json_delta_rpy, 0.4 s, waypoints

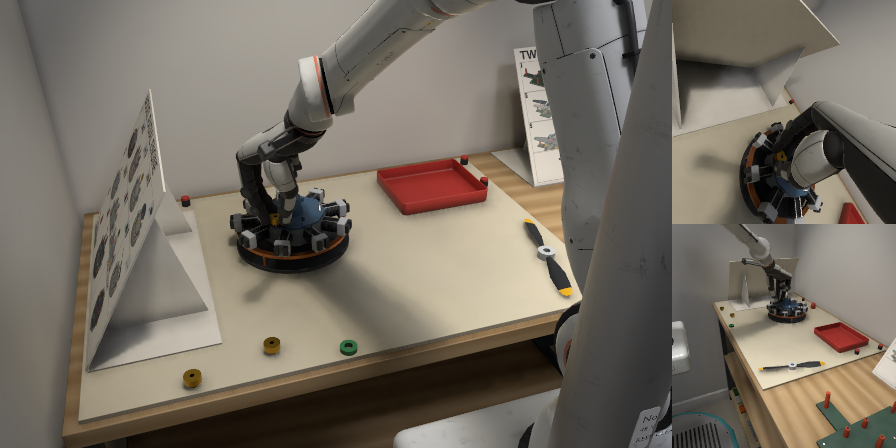R 657 215 100, 5 -8 -100, 86 51 1, 11, tips 17 50 176, 35 80 177, 9 85 177, -15 61 79, -31 59 72. Base. Camera -248 370 628, 82 -24 -52, -29 -96 -2

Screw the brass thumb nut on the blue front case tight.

{"arm": {"position": {"x": 1.1, "y": -1.4, "z": 0.0}, "rotation": {"roll": -0.3, "pitch": 0.0, "yaw": -0.3}, "grip": 0.09, "thumb": {"thumb_x": -0.1, "thumb_y": -1.4, "thumb_z": 0.1}, "index": {"index_x": 0.0, "index_y": 1.1, "index_z": 0.0}, "middle": {"middle_x": 0.0, "middle_y": 1.0, "middle_z": 0.0}, "ring": {"ring_x": -0.4, "ring_y": 0.5, "ring_z": -0.4}, "little": {"little_x": 0.7, "little_y": -0.1, "little_z": 0.0}}}
